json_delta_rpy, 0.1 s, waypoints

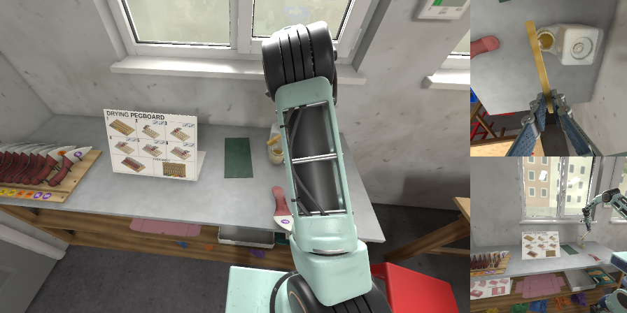R 645 -55 268, 7 -38 -92, 98 17 0, 13. Base. Head 6 49. Camera -2 143 762, 66 7 -75, 10 -99 0

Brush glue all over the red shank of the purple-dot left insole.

{"arm": {"position": {"x": 11.8, "y": 9.4, "z": 1.4}, "rotation": {"roll": -16.9, "pitch": -3.0, "yaw": 0.3}, "grip": 0.07}, "base": {"forward": 0.0, "left": -0.3, "turn_left": 0.0}, "head": {"pan": -0.2, "tilt": -0.1}}
